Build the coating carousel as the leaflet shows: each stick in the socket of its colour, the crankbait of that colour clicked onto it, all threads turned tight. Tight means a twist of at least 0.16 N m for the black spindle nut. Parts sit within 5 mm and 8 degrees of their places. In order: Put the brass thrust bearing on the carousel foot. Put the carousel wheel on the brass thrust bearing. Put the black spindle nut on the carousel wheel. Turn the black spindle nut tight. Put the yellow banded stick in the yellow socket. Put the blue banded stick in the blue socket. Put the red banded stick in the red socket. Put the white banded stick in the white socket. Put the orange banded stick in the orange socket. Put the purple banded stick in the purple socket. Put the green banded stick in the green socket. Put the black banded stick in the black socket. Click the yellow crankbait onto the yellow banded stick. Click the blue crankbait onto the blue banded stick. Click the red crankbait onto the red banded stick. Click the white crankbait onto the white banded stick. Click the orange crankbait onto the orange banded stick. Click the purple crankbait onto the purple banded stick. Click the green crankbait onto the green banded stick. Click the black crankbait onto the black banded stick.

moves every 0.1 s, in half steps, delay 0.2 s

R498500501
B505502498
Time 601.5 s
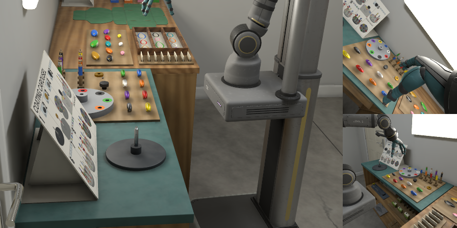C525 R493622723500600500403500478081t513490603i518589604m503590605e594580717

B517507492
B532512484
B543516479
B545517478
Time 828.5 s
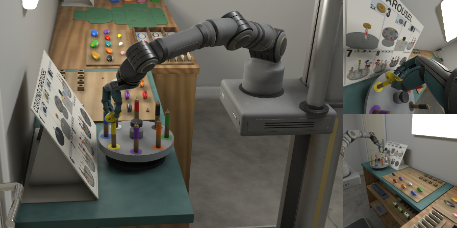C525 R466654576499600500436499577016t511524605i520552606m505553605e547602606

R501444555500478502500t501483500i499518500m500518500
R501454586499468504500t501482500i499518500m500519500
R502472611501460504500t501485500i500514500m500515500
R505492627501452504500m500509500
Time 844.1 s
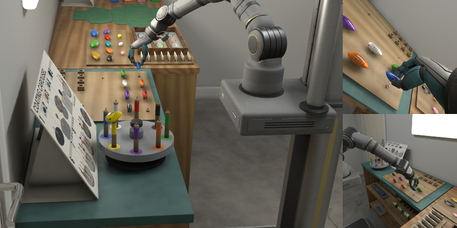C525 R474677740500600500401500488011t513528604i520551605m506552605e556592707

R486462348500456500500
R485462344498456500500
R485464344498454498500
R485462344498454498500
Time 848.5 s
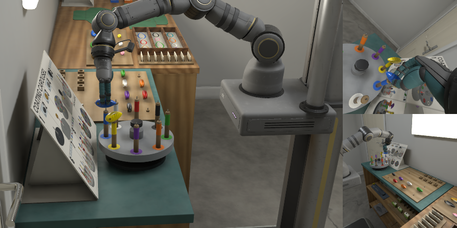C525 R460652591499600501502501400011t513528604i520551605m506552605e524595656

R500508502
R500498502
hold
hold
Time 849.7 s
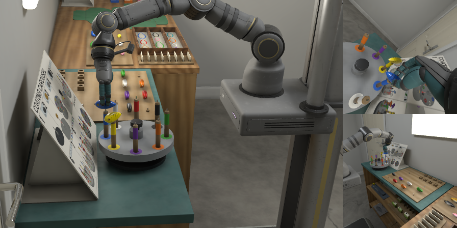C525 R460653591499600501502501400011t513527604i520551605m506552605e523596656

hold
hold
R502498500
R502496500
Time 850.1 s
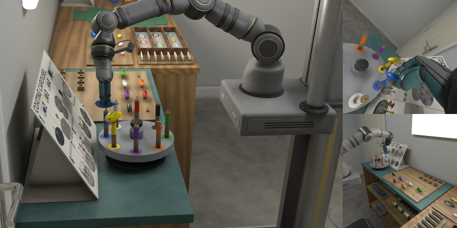C525 R460652591499600501502501400011t513527604i520551605m506552605e523595656

R502492500
R500492502
hold
hold
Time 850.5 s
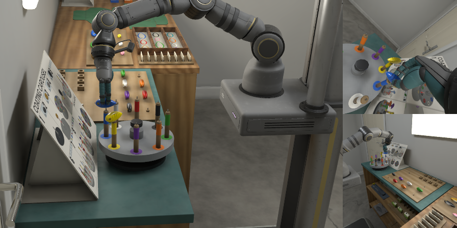C525 R460651591499600501502501400011t513527604i520551605m506552605e524595656

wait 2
R500500500500502500500
R500502498
R500504498
R500506500500502500500
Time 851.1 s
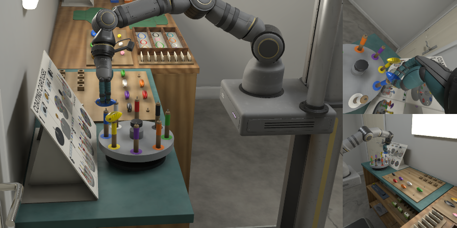C525 R460651591499600501502501400011t513527604i520551605m506552605e524595656

R502508500
R502510502
R500510502
R500510502
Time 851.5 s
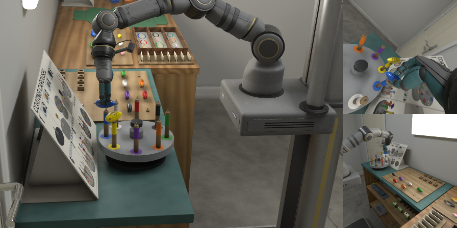C525 R460652590499600501501501400011t513527604i520551605m506552605e524595656

R500508502
hold
hold
hold
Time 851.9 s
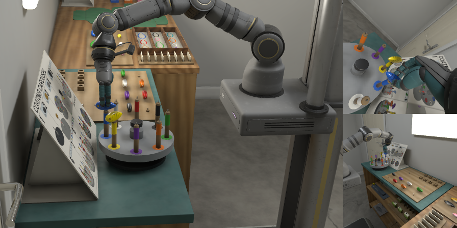C525 R460654590499600501501501400011t513527604i520551605m506552605e523595656

R500500500
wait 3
Rt500506499i499497499m499496499
Rt500513496i499494498m499493498
R500502502t501520492i498490496m499490495
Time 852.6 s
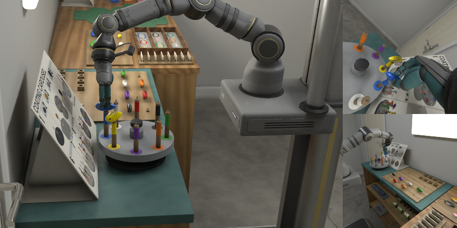C525 R460654590499600501501501400011t513527604i520551605m506552605e523595656

Rt502520492m500490495
R500506502t502520492i498490496m500489495
R500506502
R500510500
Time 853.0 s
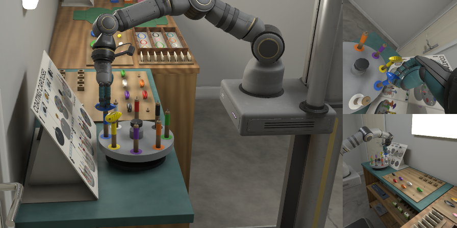C525 R460654590499600501501501400008t512529604i519550605m505550605e523596656

R502512500
R502516500
R500520502
R500524502
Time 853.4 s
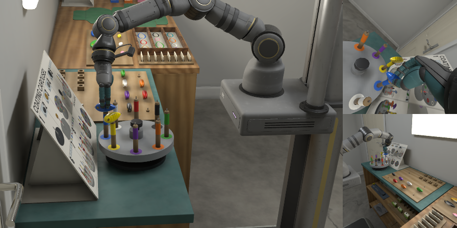C525 R460655590499600501501501400008t512529604i519549605m506550605e523596656

R498526502
Rt503521492i499491497m499490496
hold
hold
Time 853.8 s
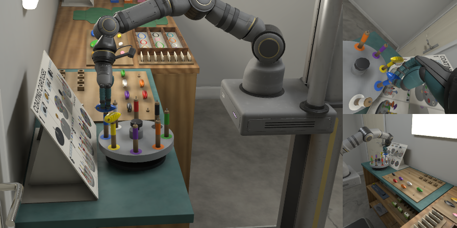C525 R460655590499600500501500400009t512528604i519549605m505550604e523596656

R499514504t502519493i499492498m500491497
R499504504t502515495i499494498m500493498
R500500502t502513496i499495498m500494498
R498498502t501509498i499497499m500496499
R498496500t500503500i500499500m500498500
R500494500t500499500i500501500m500501500
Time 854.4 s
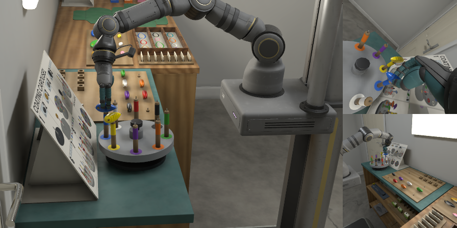C525 R460655590499600501501501400009t512528604i520549605m505550605e523596656

R500496500i500501500
Rt500498499i500502500m500502499
Rt500498500i500502500m500502500
R500494502t500498500m500502500
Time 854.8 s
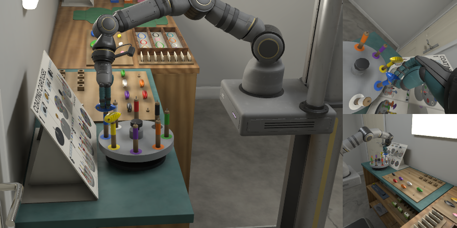C525 R460654590499600501501501400012t512526605i520551605m506552605e523595656

R500474502t500493500i500507500m500507500
R501450504500502500500t500488500i500513500m500513500
R503438517500510500500t500484500i500517500m500517500
R503438533500520502500t500482500i500519500m500519500
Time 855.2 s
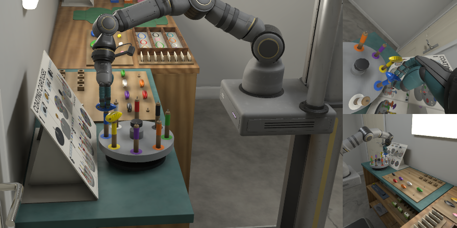C525 R460653590499600501501501400020t512522605i520555605m506556605e524595656

R505456554502534502500t500481500i500519500m500519500
R507474569504544503500t501484500m500514500
R508492579503550505500i500509500
R510500584503552505500
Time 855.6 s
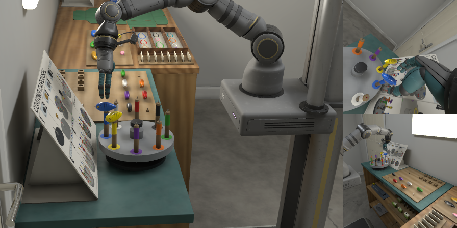C525 R460644595499600501490501401064t512502605i520578606m506578605e529586660

R511508586503554505500t500499500
R511516586503554505500
R509522586503554507500
R509524586503554507500
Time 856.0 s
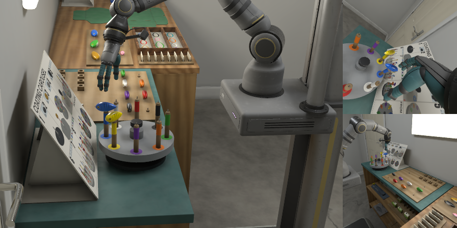C525 R462644606497600503467502406077t513495605i520584605m506583605e537579665

R509524586501554506500
R509526586501554506500
R509526586501554506500
R509526586500552508500
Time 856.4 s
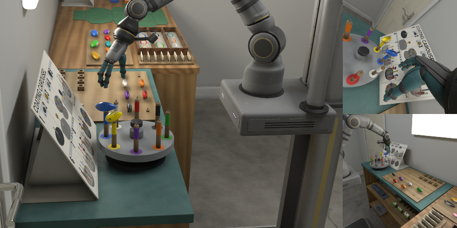C525 R463647619495600505441501419076t513495605i520584606m506583605e546572667

R509526586502552509500
R509526586502554509500
R510526584500554508500
R510526584500554508500
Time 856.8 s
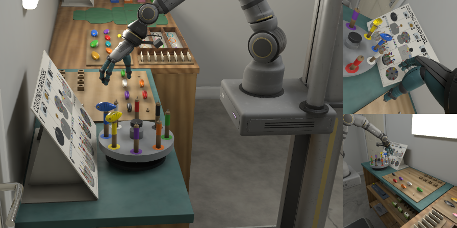C525 R464652632493599507421499439076t513495605i520584606m506583605e553568666

R509524586500554510500
R509526586500552510500
R509524586498552510500
R509524586498552510500
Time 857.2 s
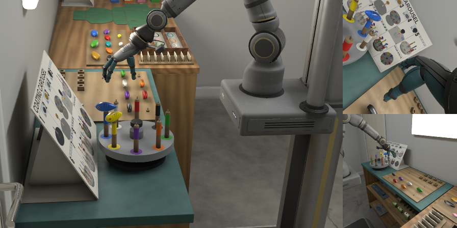C525 R466656644491599510407495464076t513495605i520584606m506583605e557565662

R509524586498554510500
R509524586498554512500
R507524585500554512500
R507524587500554512500
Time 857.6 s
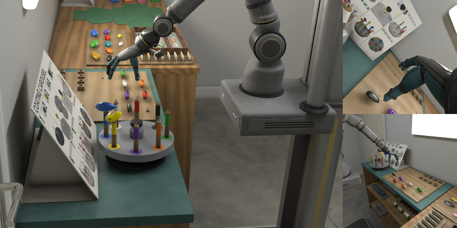C525 R467661659489599511401490494076t513495605i520584606m506583605e557565653

R507524589500554512500
R508524589500554512500
R508524589497552514500
R509526587497552514500
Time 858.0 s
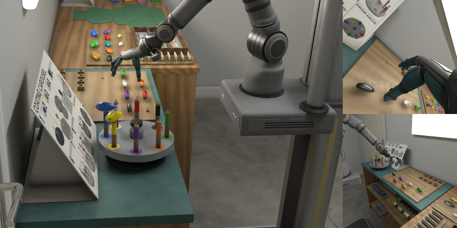C525 R468664670487598513403484519076t513495605i520584606m506583605e555567647

R509526586497552514500
R510528584497552514500
R508534581496550511500
R507542575496546511500
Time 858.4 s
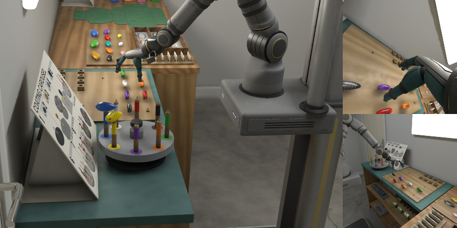C525 R470668683484597516413478545076t513495605i520584606m506583605e550571642

R505552556496534507500
R503556533499522506500
R503544517
hold
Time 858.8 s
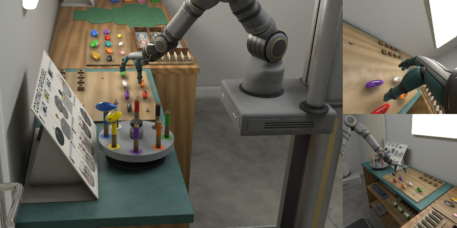C525 R471674695482597518429475566076t513495605i520584606m506583605e540579638

hold
hold
hold
hold
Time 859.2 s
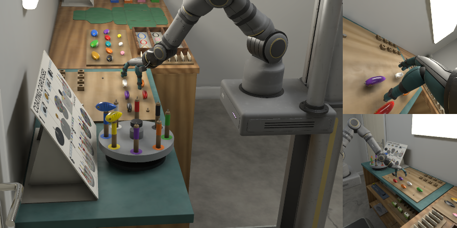C525 R471679696482597518432474568076t513495605i520584606m506583605e538581638

R500514500
R498530500
R500540498
R503540496
R514528491
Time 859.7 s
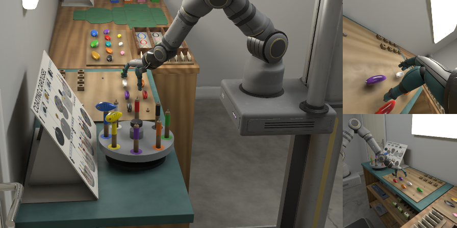C525 R471680696482597518432474568076t513495605i520584606m506583605e537582638

R526516485
R539506489
R547502499
R546500515
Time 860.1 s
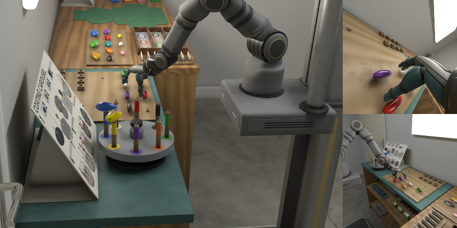C525 R473686695482597518432474568076t513495605i520584606m506583605e535583638

R539500528
R528500534
R516498532t500502500i500498500m500497500
R508484520496502497500t500507500i500492500m500491500
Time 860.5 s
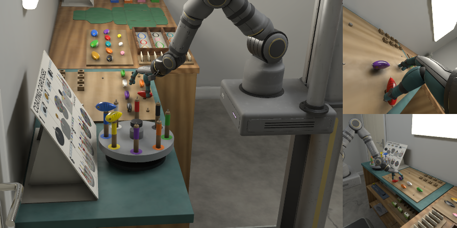C525 R480686697481596519432474568076t513495605i520584606m506583605e536581642

R503468507493504494500t500511500i500489500m500488500
R502466490486508487500t500510499i500489499m500488500
R503476476478512479500t500509499i500490499m500488500
R503490464473516474500t500510500i500489500m500488500
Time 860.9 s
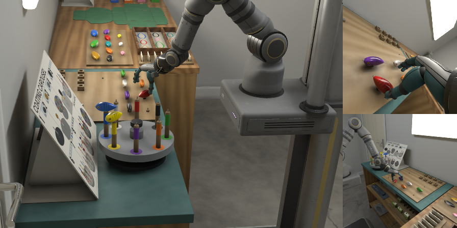C525 R482683700483597517432476569059t513503605i520575606m506574605e539578644

R504498460471516474500t500512500i500488500m500489500
R502500468478512479500t500511500i500495500m500495500
Rt500508500i500495500m500496500
Rt500503500i500497500
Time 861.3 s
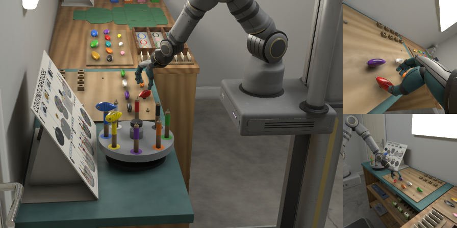C525 R483681694496600504436494576034t513514605i520562605m506561605e541578638

R498498498t500499500i500499500m500499500
R498498500498500500500t500503499i500498500m500497499
Rt500501500i500499500m500499500
Rt500505499i500498499m500498499
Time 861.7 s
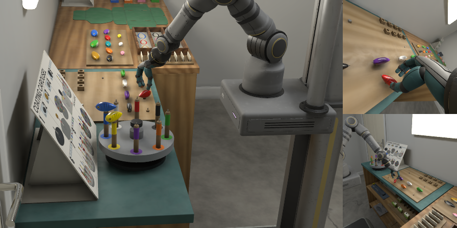C525 R483681693500600500437500578027t513519605i520559605m506559605e541578636

Ri500498500m500499500
R500502500500498500500t499500500i500500501m500501500
R502508500500488500500t500498501i500501501
R502514502500478500500
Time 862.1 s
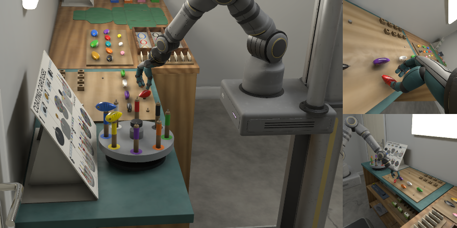C525 R483681692500600500437500578021t513523604i520557605m506557605e541578637

R500520502500478502500
R498522502
R498524500
R498524500500498500500
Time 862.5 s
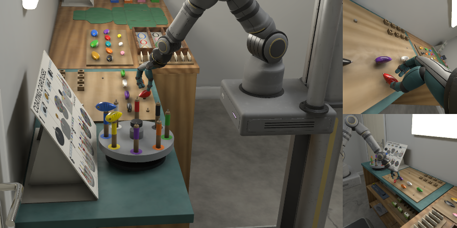C525 R483683693500600500431500573025t513520605i520558606m506558605e541576643

hold
hold
hold
Rt500504500i500496500m500498501
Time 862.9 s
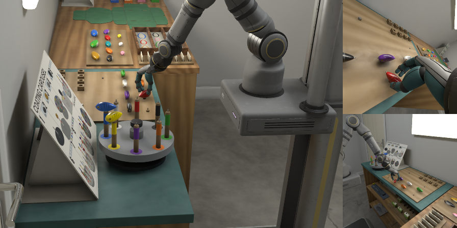C525 R483687693500600500429500571025t513520605i520558606m506558605e539577647

Rt500506500i500494500m500496501
Rt500506500i500494500
Rt500506500i500494500m500494500
Rt500506500i500494500m500494500
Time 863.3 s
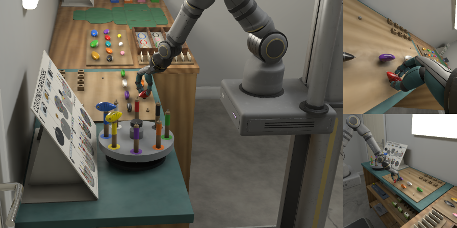C525 R483687693500600500429500571018t513524605i520554606m506556606e539577647

Rt500505500i500494500m500494500
Rt500504499i500498499m500498499
R500502500t500506497i499498498m500498498
hold
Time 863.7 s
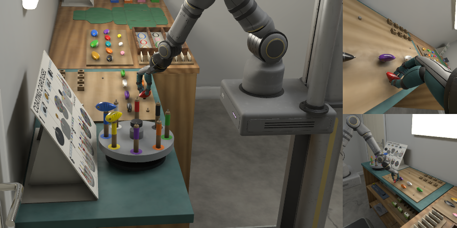C525 R483687693500600500429500571011t513527606i520550606m506551607e539577647

hold
Rt500505499
hold
hold
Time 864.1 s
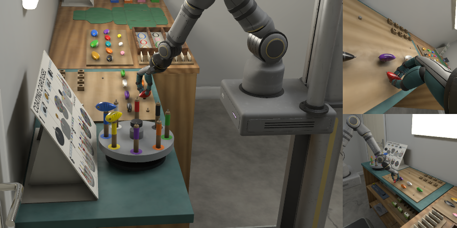C525 R483687692500600500429500571011t513527604i520551605m506552605e539577647

R500490502
R500478500
R497456495500498500500
R493438486500496500500
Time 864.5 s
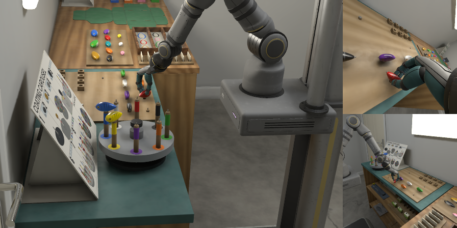C525 R483686693500600500429500571012t513527605i520550605m506552605e540576647

R481430462500488500500
R471432433500480500500
R463434401498470500500
R459436380498462500500
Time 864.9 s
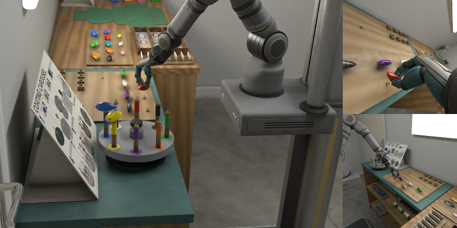C525 R481677688500600500426500567011t513527605i520550605m506552605e546573641

R462434366498458502500
R467434361498456502500
R476434358498456502500
R484436356500456500500
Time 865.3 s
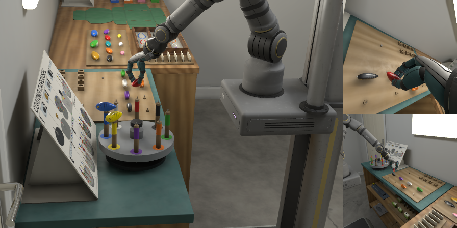C525 R475667669499600499414500551011t513527605i520550605m506552605e555571634

R495436354500456500500t501506498i500498500m499497499
R501434353500456500500
R511434355498456502500
R519436357498456502500
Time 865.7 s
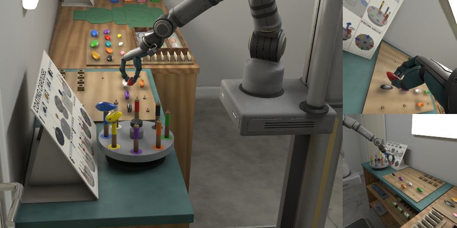C525 R473658650499600499405500532011t513528605i520551605m505552605e562569631

R528440361498456502500
R533448368498458500500
R532470390498466500500
R527494416498474500500
